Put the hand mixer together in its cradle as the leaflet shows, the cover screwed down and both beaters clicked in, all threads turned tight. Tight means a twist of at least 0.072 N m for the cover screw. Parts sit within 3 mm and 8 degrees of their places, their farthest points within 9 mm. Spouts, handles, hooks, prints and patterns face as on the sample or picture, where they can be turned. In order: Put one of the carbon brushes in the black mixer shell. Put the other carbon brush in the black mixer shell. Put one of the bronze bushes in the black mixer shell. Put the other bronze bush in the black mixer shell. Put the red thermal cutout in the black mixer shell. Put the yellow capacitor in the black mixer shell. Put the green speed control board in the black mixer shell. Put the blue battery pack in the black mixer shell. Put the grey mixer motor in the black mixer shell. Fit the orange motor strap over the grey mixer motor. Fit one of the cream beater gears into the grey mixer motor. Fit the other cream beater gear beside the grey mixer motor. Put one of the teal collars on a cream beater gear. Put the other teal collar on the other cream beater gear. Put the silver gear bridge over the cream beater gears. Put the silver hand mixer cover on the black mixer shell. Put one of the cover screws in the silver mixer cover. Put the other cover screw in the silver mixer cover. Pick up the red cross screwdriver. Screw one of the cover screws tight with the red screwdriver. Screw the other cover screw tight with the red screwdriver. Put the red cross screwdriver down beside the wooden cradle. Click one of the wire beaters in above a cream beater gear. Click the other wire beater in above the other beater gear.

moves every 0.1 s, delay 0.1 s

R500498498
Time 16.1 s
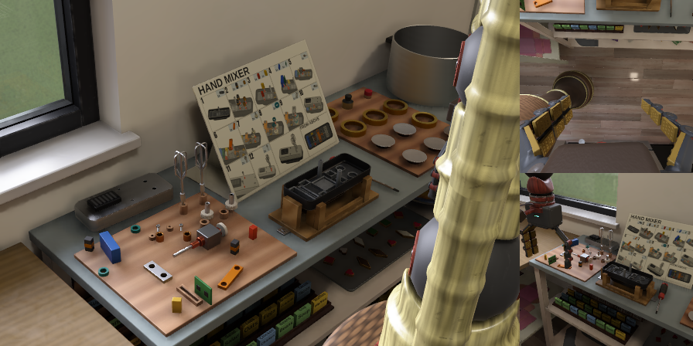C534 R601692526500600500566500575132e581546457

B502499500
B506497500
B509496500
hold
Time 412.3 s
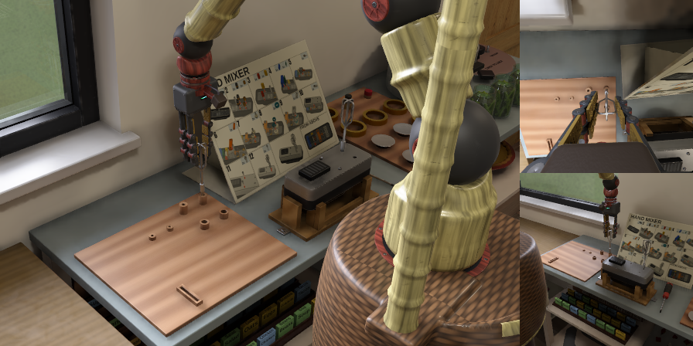C534 R475726603504600503570495571034e521583542

hold
R500490500
R501481500
R506469500
R513463500
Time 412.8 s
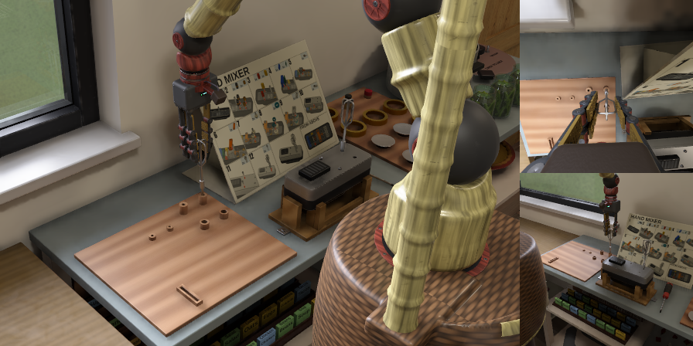C534 R475721603504600503570495571034e523578540

R522457502
R532457503499500500500
R536458504
R537458504499500500500
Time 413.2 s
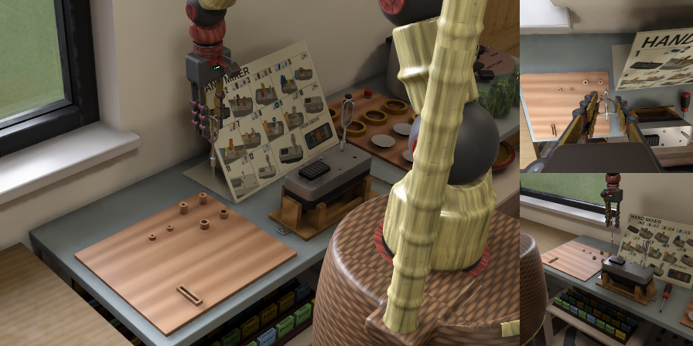C534 R485703604503600503570496571034e534566536

R536458504
R536458504
R536458504499500500500
R536458504
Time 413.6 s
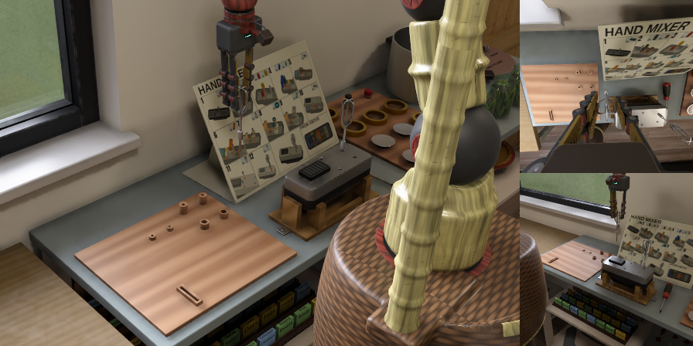C534 R500686607502600503570497571034e545555530

R538459504
R540462503
R542465504
R545468505499500500500
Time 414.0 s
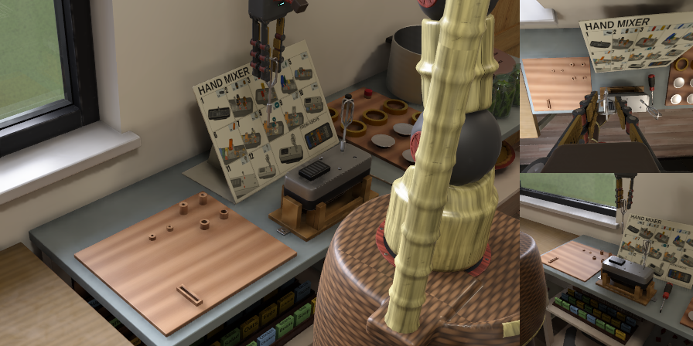C534 R515671609502600502570497571034e553548525

R547471505
R549474505
R550478505500500500500
R551481505
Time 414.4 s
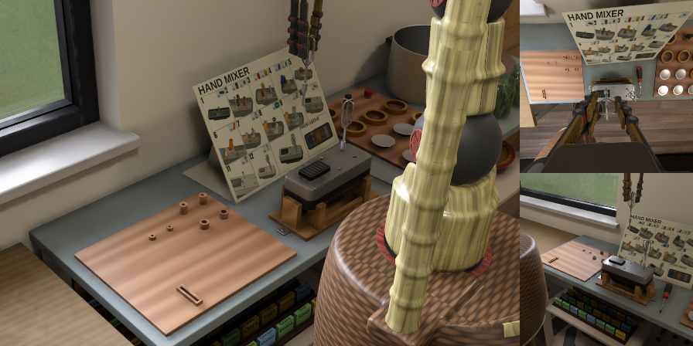C534 R537658612501600501570499571034e565542520

R550485504
R547489504500500500500
R539497503
R529505502
